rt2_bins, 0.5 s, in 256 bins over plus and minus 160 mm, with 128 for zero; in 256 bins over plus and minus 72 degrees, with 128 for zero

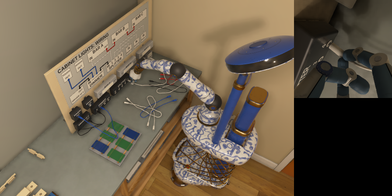R 706 41 50, 41 1 -91, -91 0 -41, 14, tips 0 28 101, 8 4 143, -7 4 143. Base. Camera -131 1059 1360, 37 -54 -76, -83 -56 0

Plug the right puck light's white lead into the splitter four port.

0 138 128 130 128 128 128 228 128 128 127 128 128 128 128 128 128 128 128 128
